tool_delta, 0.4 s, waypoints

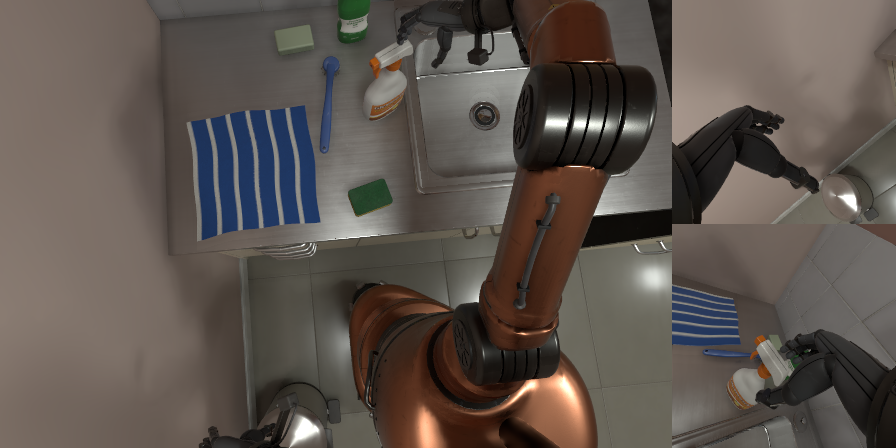R 152 691 417, -18 97 -18, -79 -4 61, 61, tips 13 2 104, 18 76 105, 3 77 105, -10 77 102. L -150 714 -236, 0 100 0, 100 0 9, 81, tips 13 10 103, 18 -89 104, 3 -89 105, -11 -90 102. Camera 998, 0 99 14, 100 0 0

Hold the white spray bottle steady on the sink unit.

R478537483495509529499t500500500i500500500m500500500r500500500 L500500500
